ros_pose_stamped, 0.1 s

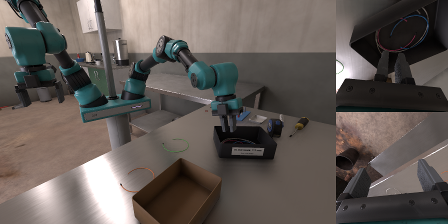R 551 -328 203, 0 0 -100, 20 98 0, 94. L 886 234 83, 28 0 -96, 88 39 26, 16. Camera 1243 -209 363, -82 44 -37, 49 87 -4
right_pose: {position: {x: 0.5512, y: -0.3275, z: 0.2028}, orientation: {x: -0.100, y: -0.995, z: 0.002, w: 0.001}}
right_gripper: {position: 0.0940}
left_pose: {position: {x: 0.8858, y: 0.2342, z: 0.0826}, orientation: {x: 0.547, y: 0.825, z: 0.079, w: 0.116}}
left_gripper: {position: 0.0164}

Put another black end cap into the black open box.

right_pose: {position: {x: 0.5511, y: -0.3277, z: 0.2028}, orientation: {x: -0.100, y: -0.995, z: 0.002, w: 0.000}}
left_pose: {position: {x: 0.8670, y: 0.2100, z: 0.1022}, orientation: {x: 0.520, y: 0.847, z: 0.061, w: 0.096}}
